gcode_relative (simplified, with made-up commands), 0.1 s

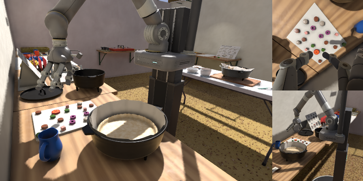R 556 -151 194, 1 1 -100, 83 56 2, 30, tips 0 -28 175, 30 124 158, 0 26 178, -30 124 157. Base. Camera 810 601 439, -66 -66 -35, -72 70 5

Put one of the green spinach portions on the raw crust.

G91 G1 X-1.5 Y-6.3 Z-13.2 A0.0 B0.0 C-0.3 S24.6
M100 (thumb) 0.0 -2.0 1.0
M100 (index) 0.0 2.0 -1.0
M100 (middle) 0.0 3.9 2.0
M100 (ring) 0.0 1.0 -2.0
